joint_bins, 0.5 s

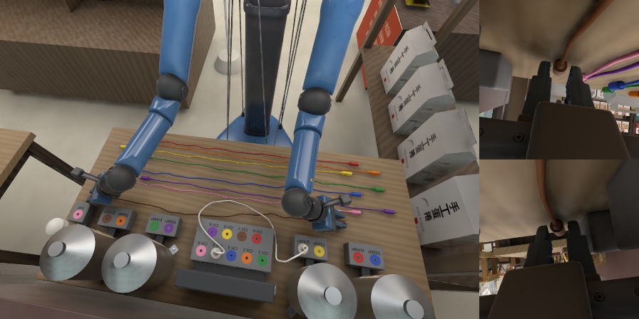R joints 12 33 56 -46 -74 -104, 638 -497 822, 10 -73 -67, 99 14 0, 20. L joints -7 32 58 -47 -98 -83, 607 314 822, -5 74 -67, -100 -6 0, 20. Torso joints 632. Base. Camera 818 39 1541, -47 -8 -88, -14 99 -2

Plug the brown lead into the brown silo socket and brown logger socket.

128 129 124 127 130 130 1 128 129 124 128 130 131 1 128 128 128 128
